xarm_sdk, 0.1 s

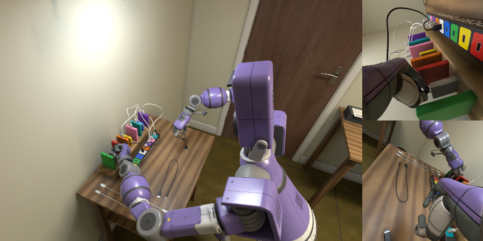R 462 -273 119, 2 3 -100, 34 94 4, 10, tips 17 30 106, 18 65 108, 6 43 74, -10 40 66. L 721 5 136, 93 -4 -37, 1 100 -9, 0, tips 13 -40 123, 24 -55 126, 6 -53 125, -10 -42 57. Base. Camera 177 598 1049, 24 -71 -66, -92 -38 8
right.set_servo_cartesian([462.3, -273.4, 118.8, 177.9, 0.2, 160.2])
right.set_gripper_position(84)
right.move_thumb(17.4, 29.6, 106.1)
right.move_index(17.8, 64.8, 107.7)
right.move_middle(6.2, 43.4, 74.1)
right.move_ring(-9.9, 40.4, 65.6)
left.set_servo_cartesian([720.8, 4.8, 136.3, -166.7, 68.0, -168.3])
left.set_gripper_position(0)
left.move_thumb(13.0, -40.2, 122.9)
left.move_index(23.9, -55.0, 125.8)
left.move_middle(6.0, -53.4, 125.0)
left.move_ring(-10.0, -41.7, 56.5)
base.move(0.0, 0.0, 0.0)

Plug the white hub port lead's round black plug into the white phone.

right.set_servo_cartesian([462.8, -273.2, 118.4, 177.9, 0.2, 160.2])
right.set_gripper_position(85)
right.move_thumb(17.5, 29.4, 106.4)
right.move_index(17.9, 65.1, 107.7)
right.move_middle(6.2, 43.6, 73.8)
right.move_ring(-9.9, 41.0, 64.9)
left.set_servo_cartesian([721.4, 7.9, 128.4, -164.1, 67.8, -165.3])
left.move_thumb(21.6, -79.0, 98.9)
left.move_index(18.1, -31.2, 113.9)
left.move_middle(4.3, -33.1, 112.2)
left.move_ring(-9.9, -41.8, 56.2)
